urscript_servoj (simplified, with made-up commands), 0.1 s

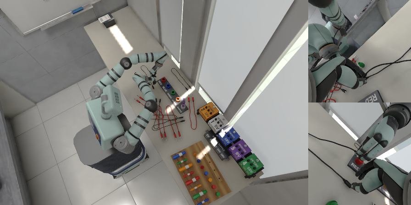R joints 126 9 -87 72 103 -102 132, 544 170 65, 0 0 -100, 99 -15 0, 18, tips 12 24 104, 18 55 105, 3 55 105. L joints 127 41 -127 46 -81 143 -29, 596 213 101, 0 0 -100, 99 16 0, 6, tips 12 -30 104, 17 -49 105, 4 -50 105. Torso joints 111. Base. Camera 234 -640 1509, 15 40 -90, 86 -50 -8
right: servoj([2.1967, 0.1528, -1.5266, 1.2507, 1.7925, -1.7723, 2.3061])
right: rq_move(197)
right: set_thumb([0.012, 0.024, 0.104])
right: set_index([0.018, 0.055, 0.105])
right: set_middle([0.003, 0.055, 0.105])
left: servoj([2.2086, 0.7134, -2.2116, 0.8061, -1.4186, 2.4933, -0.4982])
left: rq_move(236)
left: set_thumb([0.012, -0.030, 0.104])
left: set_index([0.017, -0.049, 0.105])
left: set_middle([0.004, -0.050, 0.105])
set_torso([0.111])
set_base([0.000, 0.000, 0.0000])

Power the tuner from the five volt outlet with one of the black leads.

right: servoj([2.1897, 0.1568, -1.5296, 1.2564, 1.7806, -1.7650, 2.3068])
right: set_index([0.018, 0.054, 0.105])
right: set_middle([0.004, 0.055, 0.105])
left: servoj([2.2092, 0.7157, -2.2107, 0.8091, -1.4179, 2.4914, -0.4964])
left: rq_move(255)
left: set_thumb([0.013, -0.041, 0.101])
left: set_index([0.017, -0.042, 0.103])
left: set_middle([0.003, -0.046, 0.104])
set_base([0.000, 0.000, 0.0001])
